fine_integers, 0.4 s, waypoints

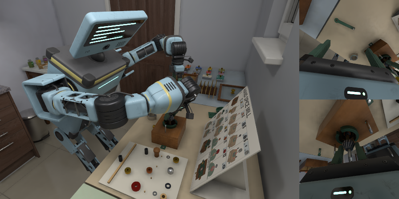R 507 4 121, -42 23 -88, -49 -87 0, 36. L 464 259 182, 0 -1 -100, 50 -87 0, 110. Base. Camera 704 -645 577, -37 80 -48, 91 41 -3
50726,352,12067,-28349,7439,7209,3642,46376,25859,18195,30283,8143,-33,11000,0,0,0

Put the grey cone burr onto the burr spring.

50754,390,10793,-28388,7416,7248,2518,46364,25863,18218,30377,7956,-20,11000,-4,7,0
